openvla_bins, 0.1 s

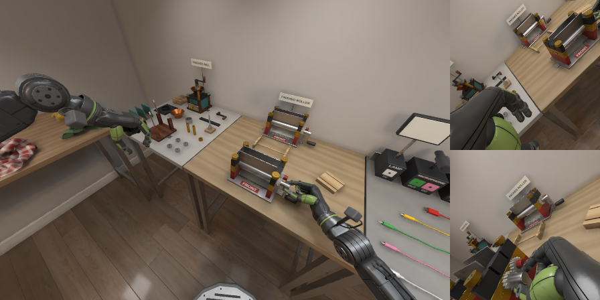R 226 131 559, -81 -24 53, 56 -55 61, 5, tips 15 33 124, 15 61 126, 6 44 66, -10 41 58, -21 41 53. L -274 -12 486, 0 74 67, -70 48 -53, 36, tips 15 -21 125, 24 -72 125, 6 -73 126, -10 -41 66, -21 -39 60. Base. Camera 549, 0 -74 -67

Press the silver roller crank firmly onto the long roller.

128 128 128 128 128 128 0 128 128 128 128 128 128 128 128 128 128 128 128 128 128 128 128 128 128 128 128 128 97 128 128 128 128 128 128 128 128 128 128 128 128 128 128 128 128 128 128
